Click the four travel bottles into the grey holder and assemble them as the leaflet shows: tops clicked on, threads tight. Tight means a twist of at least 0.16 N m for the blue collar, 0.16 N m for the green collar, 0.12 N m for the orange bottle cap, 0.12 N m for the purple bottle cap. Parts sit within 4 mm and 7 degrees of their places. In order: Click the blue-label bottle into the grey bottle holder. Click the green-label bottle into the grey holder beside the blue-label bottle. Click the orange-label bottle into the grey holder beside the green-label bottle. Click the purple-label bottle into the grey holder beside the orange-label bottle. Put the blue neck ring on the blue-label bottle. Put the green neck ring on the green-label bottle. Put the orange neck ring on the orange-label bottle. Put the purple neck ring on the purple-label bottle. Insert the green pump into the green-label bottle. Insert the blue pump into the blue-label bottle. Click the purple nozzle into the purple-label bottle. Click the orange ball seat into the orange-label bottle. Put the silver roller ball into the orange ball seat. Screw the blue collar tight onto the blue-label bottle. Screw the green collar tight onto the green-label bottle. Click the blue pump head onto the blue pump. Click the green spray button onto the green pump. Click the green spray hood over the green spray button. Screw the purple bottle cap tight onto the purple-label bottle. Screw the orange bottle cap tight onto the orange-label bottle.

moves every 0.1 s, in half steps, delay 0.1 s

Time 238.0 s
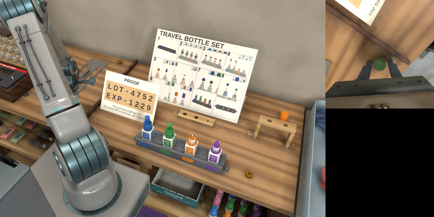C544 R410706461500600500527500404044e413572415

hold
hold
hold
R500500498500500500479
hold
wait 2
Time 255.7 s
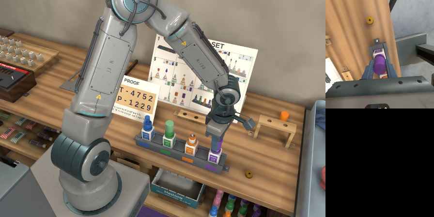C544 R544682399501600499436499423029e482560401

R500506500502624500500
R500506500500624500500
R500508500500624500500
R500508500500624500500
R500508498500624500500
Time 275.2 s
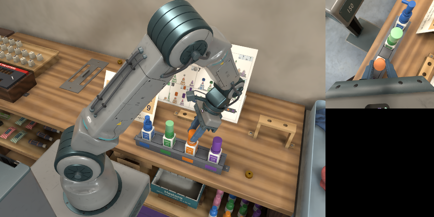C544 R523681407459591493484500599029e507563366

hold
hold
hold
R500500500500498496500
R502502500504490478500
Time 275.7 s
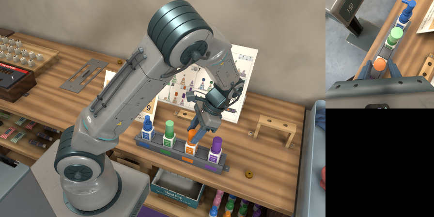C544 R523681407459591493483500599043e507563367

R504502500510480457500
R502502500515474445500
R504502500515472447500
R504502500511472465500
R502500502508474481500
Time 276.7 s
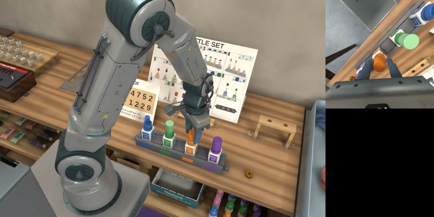C544 R524682408500600500457500590043e490553367

hold
hold
R500500500500508500500
R500502500500546500496
R500504498502590500500
R500504498502616500500
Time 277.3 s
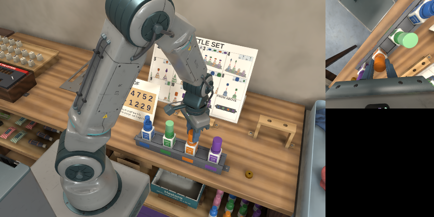C544 R524682407500600500467500594029e489553368

R500504498500624502500
R500504500502624502500
R500504500502624500500
R500504500502624500500
R500504500502624500500
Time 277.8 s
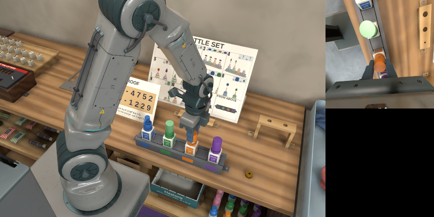C544 R524682407500600500571500570029e485552375

R500504500502624500500
R500504500502624500500
R500504500502624500500
R500504500500624500500
R500504500500624500500
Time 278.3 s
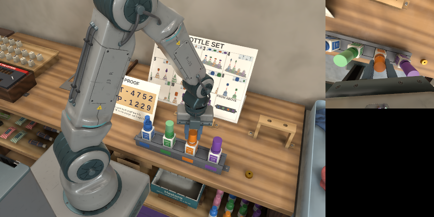C544 R524682407500600500596500472029e481551380

R500504500502624500500
R500504500502624500500
R500504500502624500500
R500504500502624502500
R500504500502624502500
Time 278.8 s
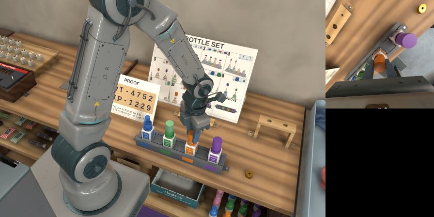C544 R524682407500600500533500406029e478552385

R500504500502624500500
R500504500502624500500
R500504500502624500500
R500504500502624500500e483510537
R500504500502624500500
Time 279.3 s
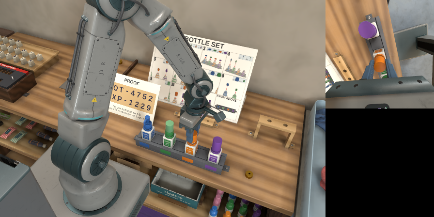C544 R524682407500600500434500425029e474553391

R500506500502624500500
R500506500502624500500
R500506500500622500500
R500506500500624500500
R500506500500624500500
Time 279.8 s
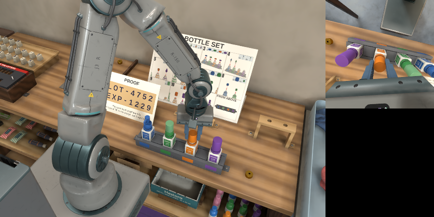C544 R524682407500600500402500521029e469555400

R500506500500624500500
R500506500500624500500
R500506500500624500500
R500506498500616502500e470544566
R500506500500576500500e477538554
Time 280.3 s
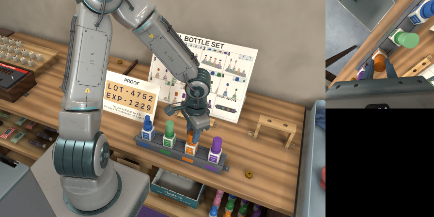C544 R524683407500600500471500596029e463561411

R500506500500532500500
hold
hold
hold
R500506500500500500514
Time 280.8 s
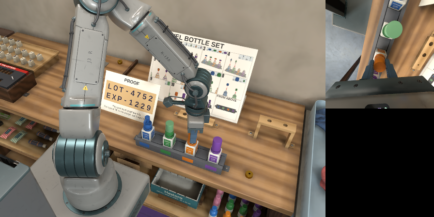C544 R524683407500600500504500600029e459565418

hold
hold
hold
R500498500500476500500
R500498500500430500500
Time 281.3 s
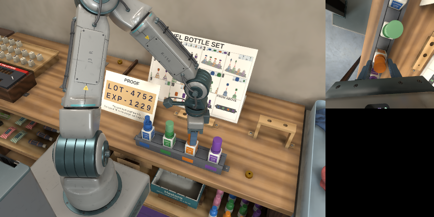C544 R524683407500600500503500600043e460565418

R500498500500394500500
R500500498500380500500
R500500500500378500500
R500500500500378500500
R500498500500378500500
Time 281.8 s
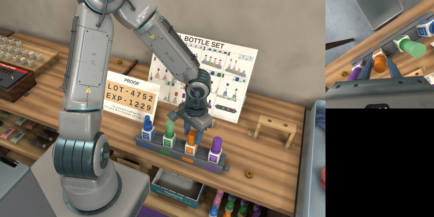C544 R524683407500600499429500571043e465559409

R500498500500378500500
R500500500500378500500
R502500500500378500500
R500500500500378500500
R500498500500378500500
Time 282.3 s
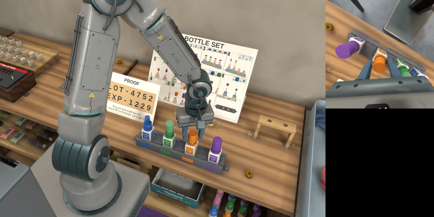C544 R524683407500600499404500473043e471555398

R498498500500378500500
R500500500500378500500
R500500500500378500500
R500500500500378500500
R500500500500378500500
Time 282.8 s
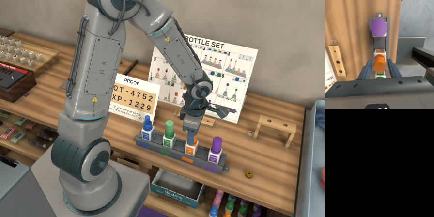C544 R524683407500600500487500401043e476552389

R500500500500378500500
R500498500500378498500
R500498500500378498500
R500500500498378500500
R500500500498378500500
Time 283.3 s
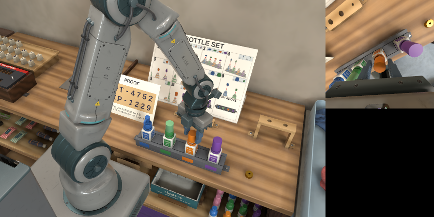C544 R524683407500600500573500432043e479552384

R500500500500378500500
R500500500500378500500
R500500500500378500500
R500500500498378500500
R498500498500378498500
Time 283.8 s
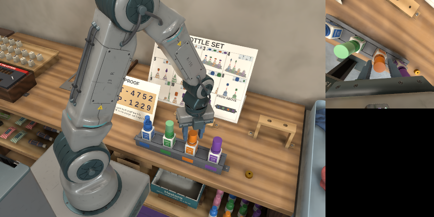C544 R524683408500600500595500530043e483552378

R500500500500378498500
R500500500500378500500
R500500500498378500500
R500500500500378500500
R500500500500378500500
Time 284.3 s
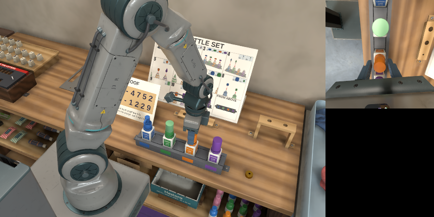C544 R524683407500600500510500599043e488552371

R500500500500402500500
R500500500500448500500
R500500500500484500500
hold
hold
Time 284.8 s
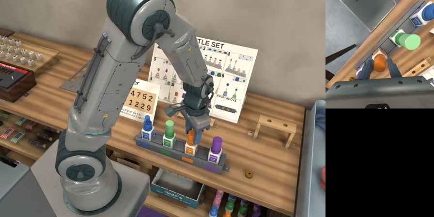C544 R524683407500600500456500590043e490553368

R500500500500502500483
hold
hold
hold
R500500500500508500500
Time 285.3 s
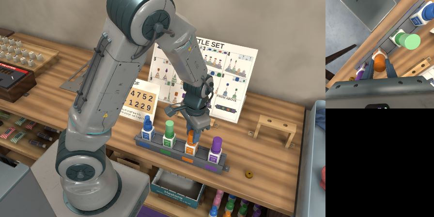C544 R524683408500600500457500590029e490553369

R500500500500546500496
R500500500500590500500
R500500500502616500500
R500500500502620500500
R500500500502622500500
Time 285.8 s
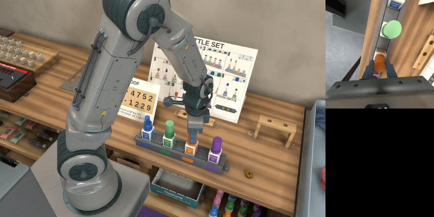C544 R524683407500600500516500599029e488552372

R500500500502622500500
R500500500502622500500
R500500500502622500500
R500500500502622500500
R500500500502620500500
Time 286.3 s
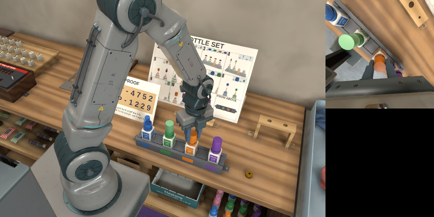C544 R524683407500600500594500535029e484552377

R500500502502620500500
R500500502500622500500
R500500502500622500500
R500500500502622500500
R500500500502620500500
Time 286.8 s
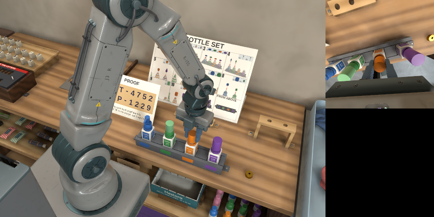C544 R524683407500600500577500436029e480552383

R500500502502622500500e481504530
R500500502502622500500
R500500502502622500500
R500502502502620500500
R500502502502620500500
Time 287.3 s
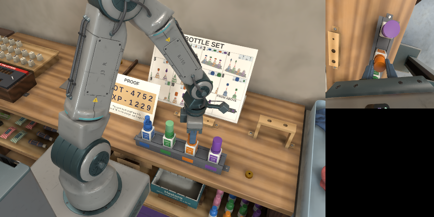C544 R524683407500600500483500402029e476553390

R500502502502622500500
R500502502502622500500
R500502502502622500500
R500502500502620500500
R500502500502620500500
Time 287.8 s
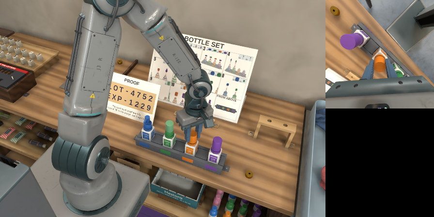C544 R524683407500600499406500466029e471555398

R500502500502622500500
R500502500500622500500
R500502500500622500500
R500502500500622500500
R500502500500618500500
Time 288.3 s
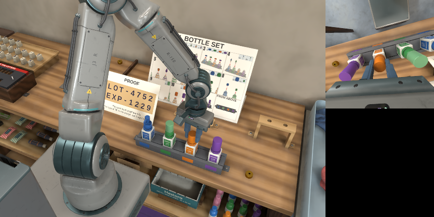C544 R524683407500600500423500564030e466559407

R500502500500598500500
R500502500500572500500
R498502500500548500500
R498502500500530502500
R500502502502516502500
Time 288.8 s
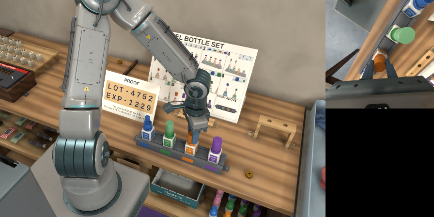C544 R524683407500600500480501598030e461564416

R500502502
hold
hold
R500502500500506500500
R500502500500512500500
hold
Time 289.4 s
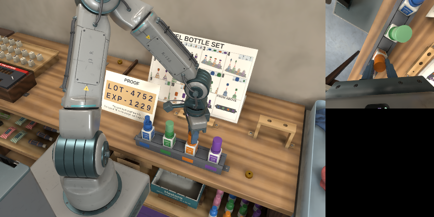C544 R524683407500600500485500599029e460564417

hold
hold
R500502500500502500514
hold
hold
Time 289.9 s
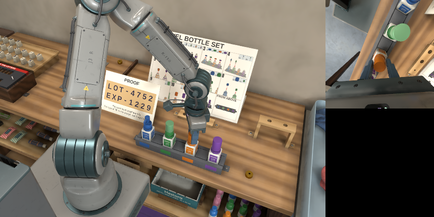C544 R524683407500600500488500599043e460565417

hold
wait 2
R500480500500500500517
R500454500
R500420498e447488489
R498396498e427502508
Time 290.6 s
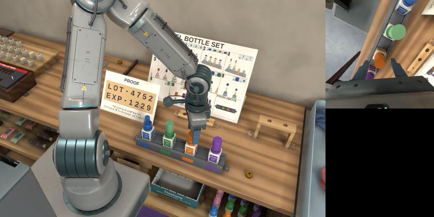C544 R525678407500600500489500599060e458563415

R498382500e422518525
R498384502e431528532
R500406500e456522522
R500432500e477518516
R502464498e491510509
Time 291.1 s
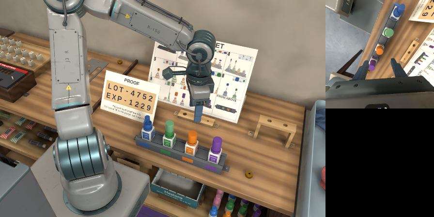C544 R524652408501600500489500599060e441566419

Re499506506
R500500500
R500500500
hold
hold
